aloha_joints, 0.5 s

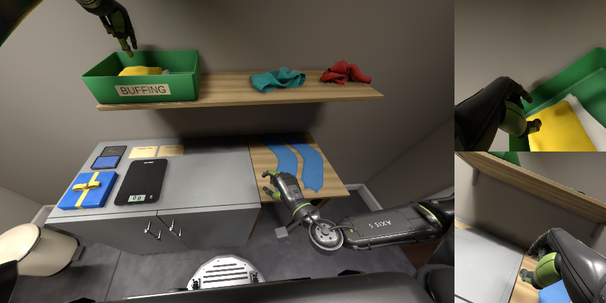R joints 66 68 -124 144 -49 -72 124, 364 -162 910, 60 33 -73, 77 0 64, 17, tips 15 24 124, 15 69 125, 6 43 74, -10 40 66, -22 39 59. L joints 116 31 -88 57 80 -74 28, 668 241 1245, 15 0 -99, -99 -1 -15, 21, tips 15 -22 124, 15 -72 126, 6 -44 74, -10 -40 66, -21 -39 60. Torso joints 413. Base. Camera 101 -7 1380, 66 -5 -74, -8 -100 0
[2.032, 0.540, -1.541, 0.995, 1.394, -1.299, 0.484, 0.22, 0.015, -0.022, 0.124, 0.015, -0.072, 0.126, 0.006, -0.044, 0.074, -0.010, -0.040, 0.066, -0.021, -0.039, 0.060, 1.144, 1.186, -2.169, 2.512, -0.861, -1.252, 2.159, 0.17, 0.015, 0.024, 0.124, 0.015, 0.069, 0.125, 0.006, 0.043, 0.074, -0.010, 0.040, 0.066, -0.022, 0.039, 0.059, 0.413, 0.000, 0.000, 0.000]

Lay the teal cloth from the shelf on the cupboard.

[2.102, 0.582, -1.549, 1.089, 1.388, -1.313, 0.536, 0.22, 0.015, -0.022, 0.124, 0.015, -0.072, 0.125, 0.006, -0.044, 0.074, -0.010, -0.041, 0.066, -0.021, -0.039, 0.060, 1.145, 1.187, -2.169, 2.514, -0.860, -1.252, 2.157, 0.17, 0.015, 0.024, 0.124, 0.015, 0.069, 0.125, 0.006, 0.043, 0.074, -0.010, 0.040, 0.066, -0.021, 0.039, 0.059, 0.412, 0.000, 0.000, 0.000]
